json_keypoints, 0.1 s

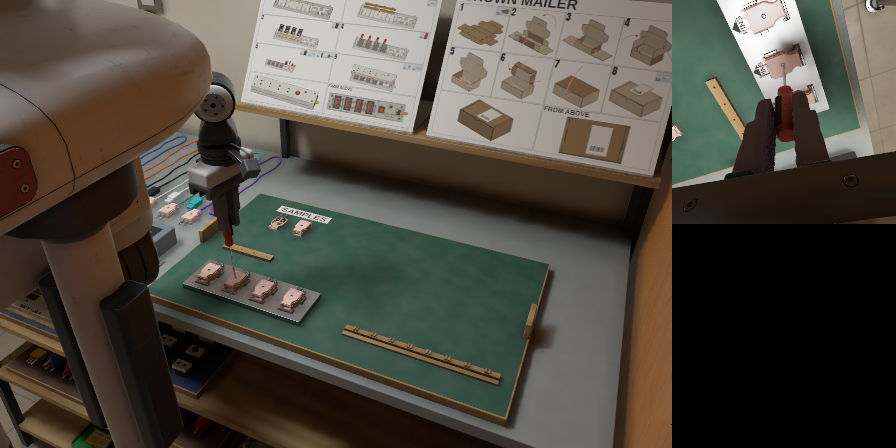R 558 57 971, -1 -1 -100, -99 15 1, 15. Base. Camera -130 -481 1505, 76 37 -54, 43 -90 0
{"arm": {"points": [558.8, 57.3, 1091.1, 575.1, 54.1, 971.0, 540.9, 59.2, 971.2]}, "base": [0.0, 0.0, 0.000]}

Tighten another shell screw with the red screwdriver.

{"arm": {"points": [558.8, 58.3, 1088.1, 570.4, 55.8, 968.0, 545.6, 59.5, 968.2]}, "base": [-0.2, 0.1, 0.000]}
